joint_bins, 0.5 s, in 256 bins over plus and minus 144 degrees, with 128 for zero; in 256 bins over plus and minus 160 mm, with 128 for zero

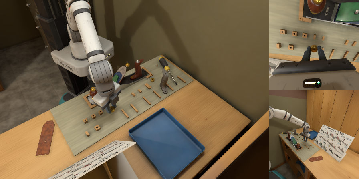R joints 32 31 90 5 59 -32, 556 -285 876, 3 7 -100, 3 100 7, 24. Torso joints 367. Camera 894 -594 1510, -38 54 -75, 81 58 1

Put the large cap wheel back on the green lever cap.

135 122 136 145 137 67 43 128
